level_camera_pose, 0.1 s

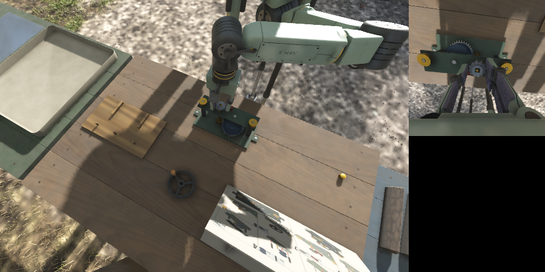R 43 540 363, 0 100 0, -93 1 37, 36. Base. Camera 1496, -2 91 41, 100 2 0
R511635341500600500407501537036 B500500500

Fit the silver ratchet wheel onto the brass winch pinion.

R511636341500600499407500537000
